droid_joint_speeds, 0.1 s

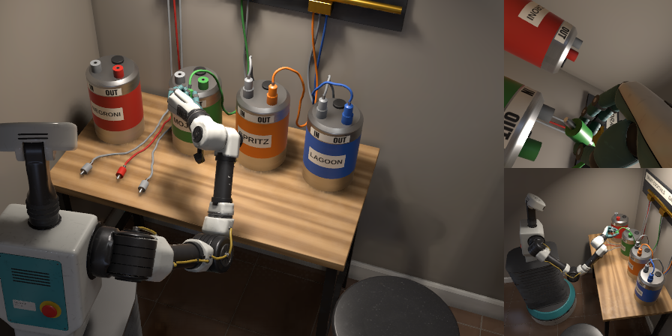R joints 50 23 96 -114 53 71, 684 -170 1032, 99 -4 -11, 5 99 12, 16, tips 15 31 124, 24 63 126, 5 61 124, -10 43 56, -22 42 51. Torso joints 180. Base. Camera -834 -558 2242, 71 9 -69, 15 -99 3

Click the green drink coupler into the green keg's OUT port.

[0.19, -0.29, -0.76, 0.89, -0.48, -1.63, 0.98, 0.000, 0.000, 0.000, 0.000, 0.000, 0.000, 0.000, 0.000, 0.000, 0.000, 0.000, 0.000, 0.000, 0.000, 0.000, 0.000, 0.000, 0.000, 0.00]
